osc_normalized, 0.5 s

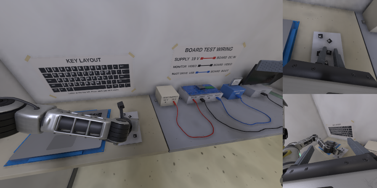R 228 -251 383, 62 79 -7, 78 -62 -11, 110. L 466 1 27, 72 -14 -68, -20 -98 0, 23. Base. Camera 127 -13 437, 81 -12 -57, -15 -99 0

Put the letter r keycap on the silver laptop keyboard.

[0.000, 0.000, 0.000, 0.000, 0.000, 0.000, -1.00, 0.003, 0.000, -0.024, 0.000, 0.000, 0.000, 0.58, 0.000, 0.000, 0.000]
